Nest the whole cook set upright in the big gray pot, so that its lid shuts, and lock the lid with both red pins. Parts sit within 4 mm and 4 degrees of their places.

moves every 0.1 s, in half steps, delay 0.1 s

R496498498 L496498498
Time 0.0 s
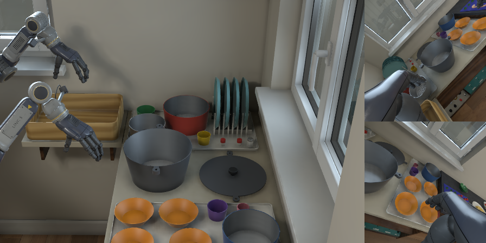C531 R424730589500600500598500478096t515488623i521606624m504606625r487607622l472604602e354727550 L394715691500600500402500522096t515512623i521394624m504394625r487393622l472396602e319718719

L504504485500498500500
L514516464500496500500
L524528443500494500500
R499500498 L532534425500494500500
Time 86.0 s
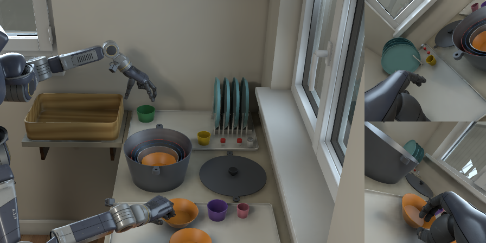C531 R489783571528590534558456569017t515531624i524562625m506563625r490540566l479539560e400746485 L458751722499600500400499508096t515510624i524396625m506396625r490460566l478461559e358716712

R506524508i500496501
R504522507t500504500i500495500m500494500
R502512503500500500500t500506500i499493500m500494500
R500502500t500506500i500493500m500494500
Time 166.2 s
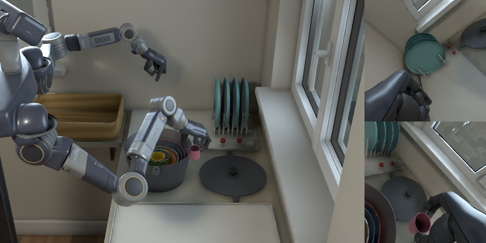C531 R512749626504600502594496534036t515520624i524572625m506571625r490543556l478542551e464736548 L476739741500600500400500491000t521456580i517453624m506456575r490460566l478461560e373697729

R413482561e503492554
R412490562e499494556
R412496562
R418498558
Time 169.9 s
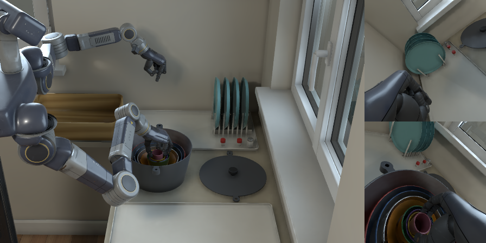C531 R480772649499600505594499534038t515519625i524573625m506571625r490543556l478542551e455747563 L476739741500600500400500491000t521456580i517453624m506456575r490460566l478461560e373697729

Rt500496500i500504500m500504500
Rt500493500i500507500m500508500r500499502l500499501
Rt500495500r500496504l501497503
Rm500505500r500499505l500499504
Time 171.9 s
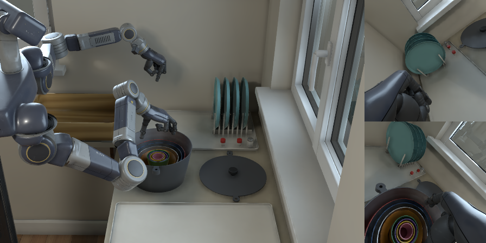C531 R480750649499600505594499534096t515488623i524606624m506606625r490540566l479539560e461737569 L476739741500600500400500491000t521456580i517453624m506456575r490460566l478461560e373697729

R498498497
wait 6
B500501499
B500505492
B499512480
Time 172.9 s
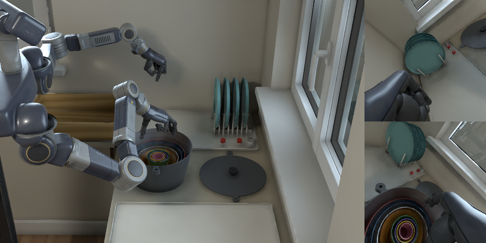C531 R481750649499600505594499533096t515487623i524606624m506606625r490540566l479539560e461737569 L477739741500600500400500492000t521456580i517453624m506456575r490460566l478461560e374697729

B499521467
B498528456
B498534447
B499539439
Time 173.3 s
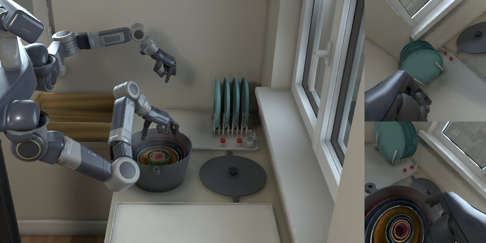C531 R483750645500600505598499521096t515487623i524606624m506606625r490540566l479539560e453737568 L490739737500600500400500505000t521456580i517453624m506456575r490460566l478461560e387697738

B499543432
B499546427
B499547424
B500548423
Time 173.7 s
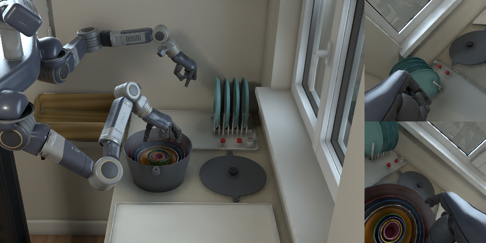C531 R485750639501600505600499502096t515487623i524606624m506606625r490540566l479539560e443737569 L510739727500600500403500524000t521456580i517453624m506456575r490460566l478461560e406697747

B499547425
B499544429
B499540435
B499536443
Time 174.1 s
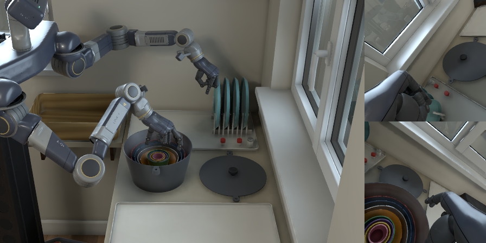C531 R487750630502600504597499477096t515487623i524606624m506606625r490540566l479539560e427737573 L533739710500600500412500547000t521456580i517453624m506456575r490460566l478461560e440697754

B499531452
B499524462
B499516474
B499508486
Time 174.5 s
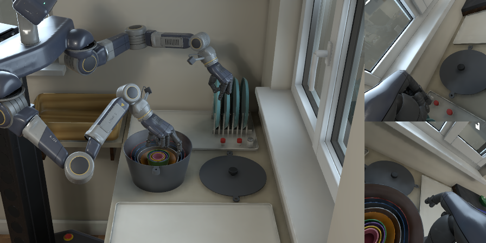C531 R487750626502600504594499466096t515487623i524606624m506606625r490540566l479539560e420737576 L542739699500600500418500557000t521456580i517453624m506456575r490460566l478461560e455697755

hold
hold
hold
hold
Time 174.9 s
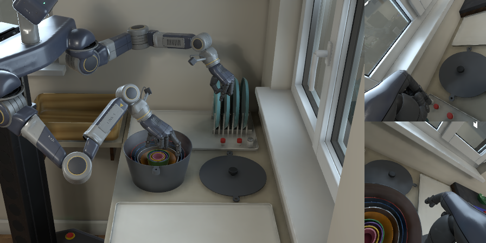C531 R486750625503600504594499465096t515487623i524606624m506606625r490540566l479539560e420737576 L542739698500600500418500558000t521456580i517453624m506456575r490460566l478461560e456697755

hold
hold
hold
Lt500499503i499495502m500500501
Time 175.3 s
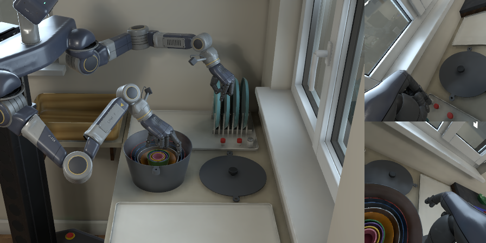C531 R487750625502600504594499465096t515487623i524606624m506606625r490540566l479539560e420737576 L542739699500600500418500558000t521456580i517453624m506456575r490460566l478461560e456697755

Lt499502518i498480504m500499513
Lt496520538i501464504m499486534
Lt494548539i505454500m499456546l501500500
Lt495552523i505462496m501446534
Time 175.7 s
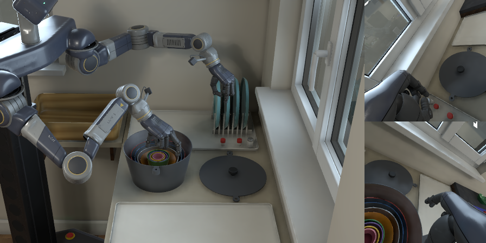C531 R486750625502600504594499465096t515487623i524606624m506606625r490540566l479539560e420737576 L542739698500600500418500558013t519466611i517425629m505450601r490460566l478461560e456697755

Lt498535504i506477495
Lt500515497m501476501
Li502497499m500489500
hold
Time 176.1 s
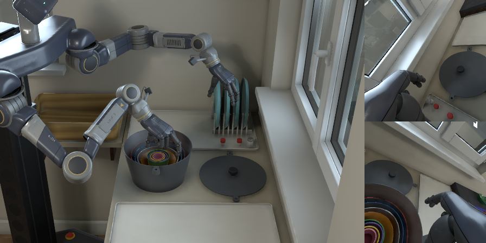C531 R486750625502600504594499465096t515487623i524606624m506606625r490540566l479539560e420737576 L542739698500600500418500558096t515511623i524394624m506397625r490460566l478461560e456697755

Lm500498500
hold
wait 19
R486500473 L504508499502492496500t500494501i500504501m500503500
R475500445500498500500 L512520499503482493500t500484501i500515501m500511500
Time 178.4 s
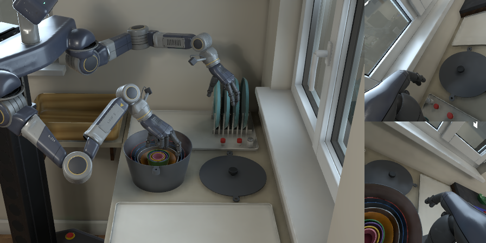C531 R486750625503600504594499465096t515487623i524606624m506606625r490540566l479539560e419738575 L543739698500600500418500557096t515512623i524394624m506394625r490460566l478461560e456697755

R464500423498496501500 L518530498503472491500t499484501i500515501m500512500
R458500410498496501500 L523534499504468488500t499487500i500512500m500512500
R455502402498496501500e436520442 L526538499504466485500t500486500i500512500m500512500
R454502401498496501500e433516444 L527540501504466485500t500485500i500512500m500512500
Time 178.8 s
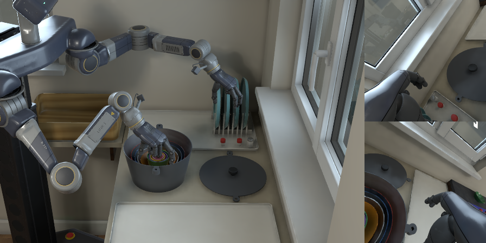C531 R480750610502600503594499467096t515487623i524606624m506606625r490540566l479539560e411742567 L547745699506600503409505541072t515495624i524410625m506406625r490460566l478461560e456698754

R455502402497496502500 L529538500504466488500t500487500i500512500m500512500
R457500401497496502500 L529538500504464488500t500496500i500506500m500512500
R457500401498494501500 L529538500504464485500t500498500i500505500m500507500
R455502402498496501500 L527540501504464485500t500498500i500504500m500505500e530518465
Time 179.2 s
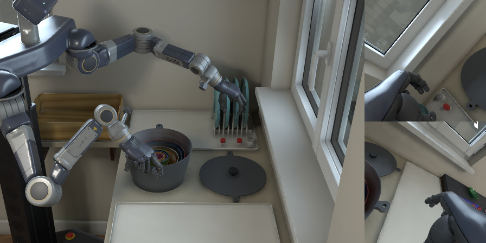C531 R471751588501600501595499470096t515487623i524606624m506606625r490540566l479539560e395746556 L554754699514599509402513517043t515481624i524424625m506422625r490460566l478461560e461700750

R457502408498496501500 L526540499505466487500m500503500
R463500417498496501500e443504480 L529538500505466487500t500498500l501500499
R471500433498498501500 L529540500504464485500l501500500
R477500452498498501500 L529540500504464485500t500497500i500502500m500502500r500500499l500500499
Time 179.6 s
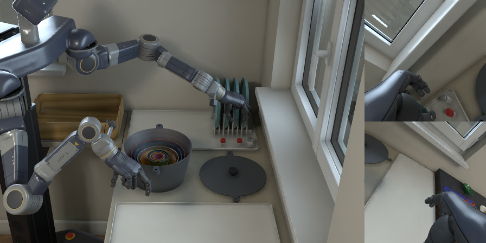C531 R462751568501600501596500473096t515487623i524606624m506606625r490540566l479539560e380749552 L561763699521596517403523492036t515479624i523428625m506427625r490460566l478461560e467705742

R487500477 L529540500505464487500t500499500i501500500m500501500r500499500l500499500
R496500493 L527540501504466488500i500499500
L527538501504468488500t500501500i500499500r500500501l500500501
L526532502504470488500
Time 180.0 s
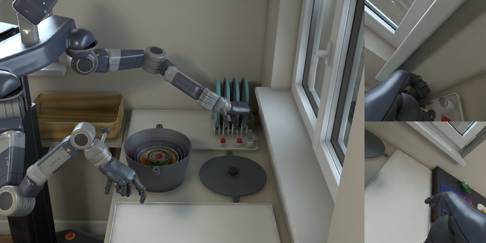C531 R459751562500600500597500474096t515487623i524606624m506606625r490540566l479539560e376750551 L569773700525593527413534465034t515477624i524428625m506429625r490459566l479460559e475715725

L519524499503476491500
L512518499503484493500
L503508501502492496500
L498500501
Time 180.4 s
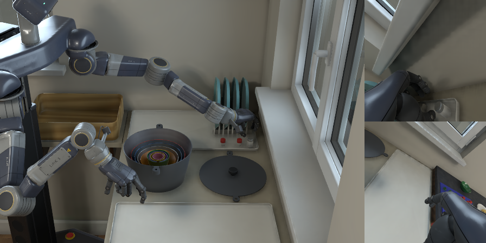C531 R459751561500600500597500474096t515487623i524606624m506606625r490540566l479539560e376750551 L573779700526591533421539453035t515478624i524428625m506429625r490460567l478461560e477718715

hold
L498498501
hold
hold
hold
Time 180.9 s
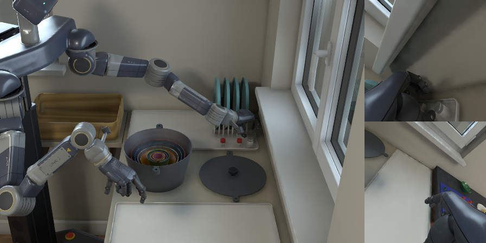C531 R459751562500600500597500474096t515487623i524606624m506606625r490540566l479539560e376750551 L573779700526591533422540452035t515478624i524428625m506429625r490460567l478461560e477718714

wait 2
L499516503499500498500
L503532505
L504536507
L503532508t500496500i500504500m500504500
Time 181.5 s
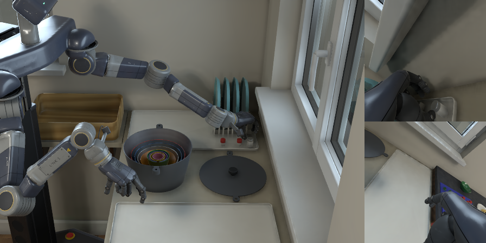C531 R459751562500600500597500474096t515487623i524606624m506606625r490540566l479539560e376750551 L574783701526591533422540452035t515478624i524428625m506429625r490460567l478461560e476722712

L503530508t500495500i500505500m500505500e501512473
L502528506t500495500i500505500m500505500
L499516503t500496500i500505500m500505500
Lt500496500i500505500m500505500
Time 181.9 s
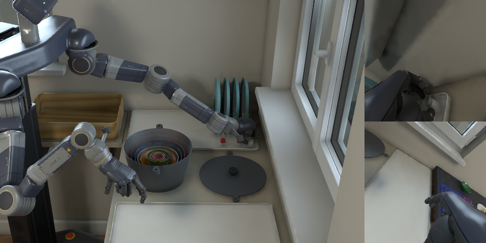C531 R459751562500600500597500474096t515487623i524606624m506606625r490540566l479539560e376750551 L575790702526591533422540452025t515473624i524433625m506434625r490460567l478461560e476724708

Lt500501500i500505500m501500500
Lt500499500i500501500m500501500
Lt501493498i499502499m500504498r500500499l501500499
Lt501487497i499504498m500506498r500500497l501500497
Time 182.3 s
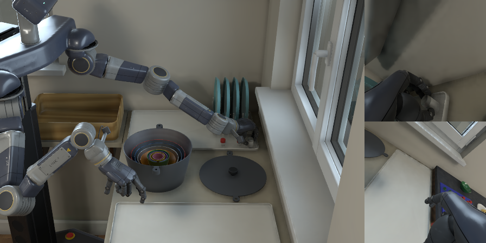C531 R459751562500600500597500474096t515487623i524606624m506606625r490540566l479539560e376750551 L575790702526591533422540452023t515473625i524436626m506435626r490460566l478461560e476724708

Lt501489497
Li499505499r500500497l501500497
Lr500500497l501499497
Lr500500497
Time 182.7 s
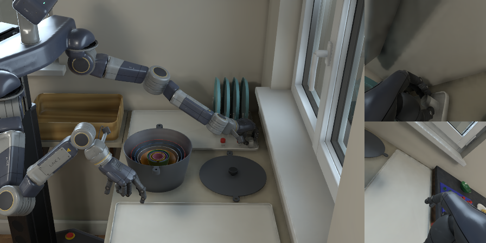C531 R459751562500600500597500474096t515487623i524606624m506606625r490540566l479539560e376750551 L575790702526591533422540452020t515471624i524436625m507436625r490460563l479461557e476724708

Lr500500497l500500498
L497498502r500500497l500500498
hold
Lr500499497l500499498
hold
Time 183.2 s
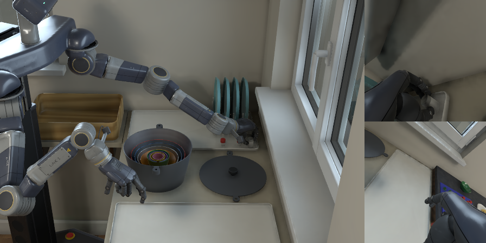C531 R459751562500600500597500474096t515487623i524606624m506606625r490540566l479539560e376750551 L575790702526591533422540452020t515471624i523436626m507436625r490460558l479460552e476724708

hold
Lr500499499l500499499
hold
hold
Lr499498499
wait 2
L496480498
L492464496
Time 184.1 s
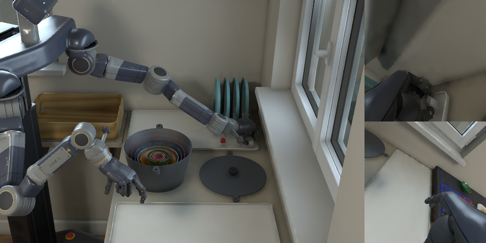C531 R459751562500600500597500474096t515487623i524606624m506606625r490540566l479539560e376750551 L575789702526591533422540452020t515471624i523437626m507436625r490457556l478458551e476723709

L491452494
L486448493
L478444493498500504500
L469440497496500505500e501464540
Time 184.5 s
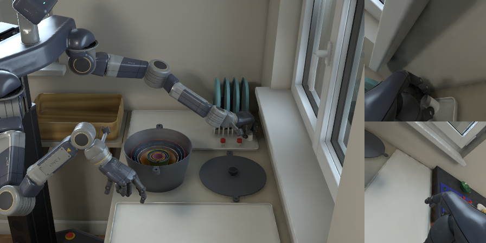C531 R459751562500600500597500474096t515487623i524606624m506606625r490540566l479539560e376750551 L572778701526591532421539452020t515471624i523437626m507436625r490457556l478458551e476718716

L456430503496498508500t501489498m499506498
L440422507493500512500t501488497i500506498
L424428508492500513500t501486496i500507498m500507497
L410442510491500516500e474464566
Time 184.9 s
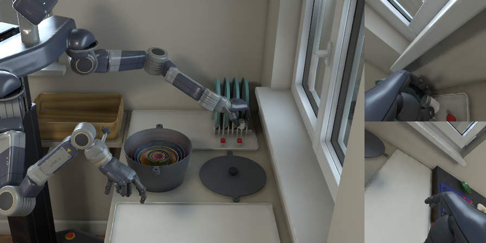C531 R459751562500600500597500474096t515487623i524606624m506606625r490540566l479539560e376750551 L562765701520594529419533451020t515471624i524437625m506437625r490457556l478458551e475711726

L403464510491500516500t501485496i499507498
L396482510491500516500m499507498
L393498510491498516500e462500555
L396512510491498516500e464506546
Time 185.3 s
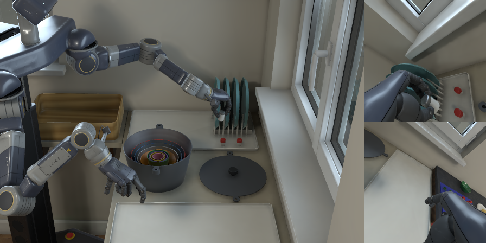C531 R459751562500600500597500474096t515487623i524606624m506606625r490540566l479539560e376750551 L538759704509597522416519449019t515471624i524437625m506437625r490457556l478458551e466707744

L416542508491500516500e468522534
L438572505490500517500e473540521
L466586504491500516500e485542506
R497500499 L488586501492500513500e494540495
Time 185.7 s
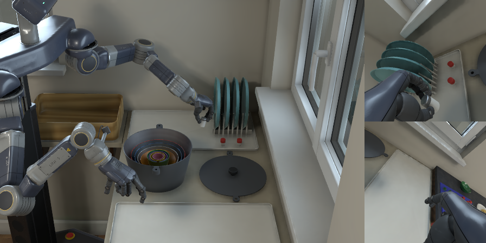C531 R459751562500600500597500474096t515487623i524606624m506606625r490540566l479539560e376750551 L524772705498599515415506448019t515471624i524437625m505437625r490457556l478458551e459713749

L498570501494500509500e497530492
L498550501497500507500
L498526501
hold
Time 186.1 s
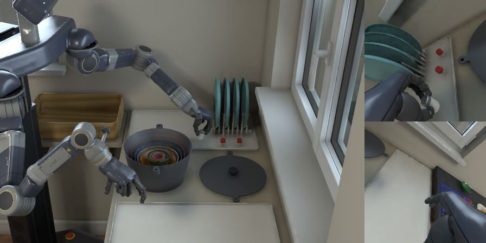C531 R459751562500600500597500474096t515487623i524606624m506606625r490540566l479539560e376750551 L523784705492599513415500448019t515471624i524437625m505437625r490457556l478458551e459719748

hold
hold
hold
hold
hold
L497498499
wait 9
L497504499498500497500
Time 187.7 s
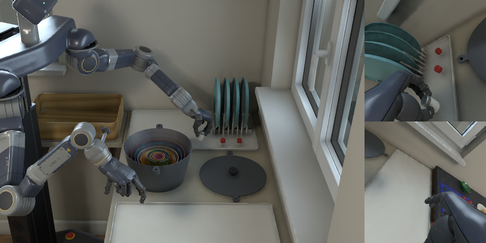C531 R459751562500600500597500474096t515487623i524606624m506606625r490540566l479539560e376750551 L523784705493599513415500448019t515471624i524437625m505437625r490457556l478458551e459719748

L497510499496498493500
L496512501497498492500
L496512498497500492500
L496514498497500492500
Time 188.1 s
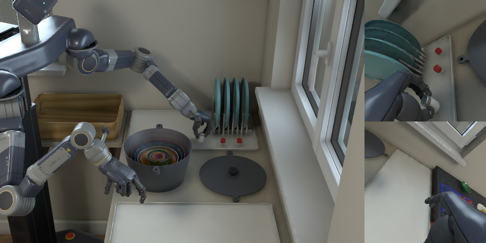C531 R459751562500600500597500474096t515487623i524606624m506606625r490540566l479539560e376750551 L523786705497599511415503447019t515471624i524437625m505437625r490457556l478458551e457720749

L496514501497498492500
L496512501497498492500
L496510498498498494500
L496506498
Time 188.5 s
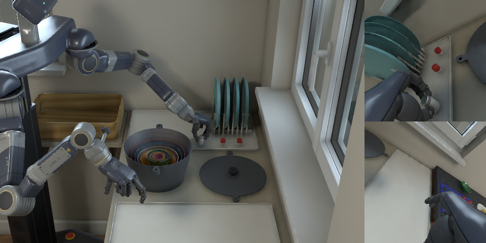C531 R459751562500600500597500474096t515487623i524606624m506606625r490540566l479539560e376750551 L523790705503600508416507446019t515471624i524437625m505437625r490457556l478458551e455724749

L497502499499500498500
hold
hold
hold
Lt500489497i499505498m501505498
